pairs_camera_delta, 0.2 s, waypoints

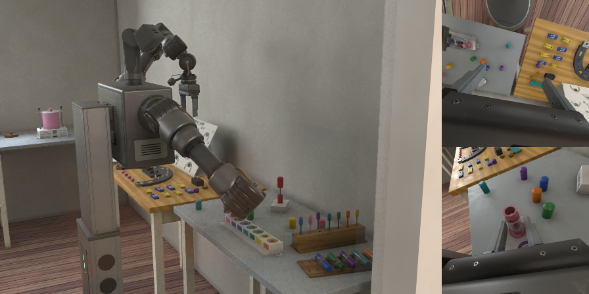R 51 245 2001, -16 31 94, 98 -6 19, 33. L -133 -148 2148, 2 98 21, -45 -18 88, 110. Base. Camera 734, -2 -98 -21

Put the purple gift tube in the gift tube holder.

R: position x=+0 y=-13 z=-3 | L: position x=+0 y=+0 z=+0 | base forward=+0 left=+0 turn_left=+0.0
